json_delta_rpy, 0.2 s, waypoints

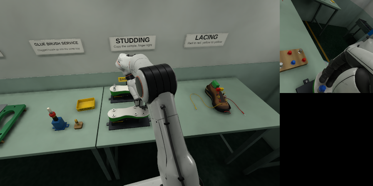R 584 -6 144, 1 1 -100, -87 -49 -1, 22, tips 22 45 177, 34 88 178, 9 88 177, -14 57 93, -31 56 84. Base. Camera 24 138 761, 73 -17 -67, -22 -97 0

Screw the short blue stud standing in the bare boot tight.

{"arm": {"position": {"x": -0.6, "y": 0.2, "z": 1.1}, "rotation": {"roll": -0.5, "pitch": 0.3, "yaw": 26.4}, "thumb": {"thumb_x": 0.0, "thumb_y": 0.1, "thumb_z": 0.0}, "index": {"index_x": 0.0, "index_y": -0.1, "index_z": 0.0}, "middle": {"middle_x": 0.0, "middle_y": 0.1, "middle_z": 0.0}, "ring": {"ring_x": -0.1, "ring_y": -0.1, "ring_z": 0.0}, "little": {"little_x": 0.4, "little_y": 0.1, "little_z": 0.1}}, "base": {"forward": -0.1, "left": -0.1, "turn_left": 0.0}}
